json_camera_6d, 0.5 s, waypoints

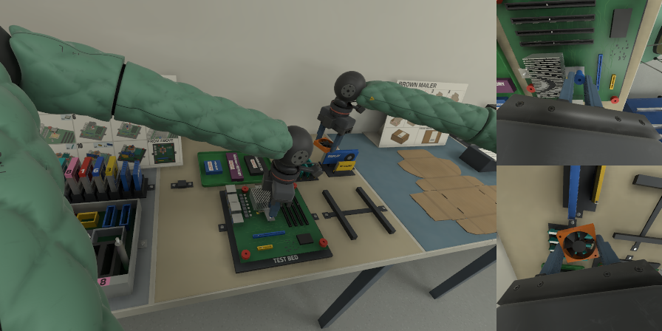R 276 -78 855, -14 76 63, 56 59 -59, 59. L 67 116 654, -14 76 64, -2 64 -77, 19. Base. Camera 1380, 14 -76 -64
{"right": {"position": [0.276, -0.078, 0.855], "rotation": [0.819, -0.274, 0.504, 0.557, 0.589, -0.585], "gripper": 0.059}, "left": {"position": [0.067, 0.116, 0.654], "rotation": [0.990, 0.121, 0.069, -0.024, 0.638, -0.769], "gripper": 0.019}, "base": [0.000, 0.000, 0.000]}

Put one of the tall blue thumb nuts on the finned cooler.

{"right": {"position": [0.276, -0.078, 0.855], "rotation": [0.819, -0.273, 0.505, 0.557, 0.589, -0.585], "gripper": 0.053}, "left": {"position": [0.067, 0.119, 0.658], "rotation": [0.990, 0.120, 0.068, -0.024, 0.638, -0.770], "gripper": 0.014}, "base": [0.000, 0.000, 0.000]}
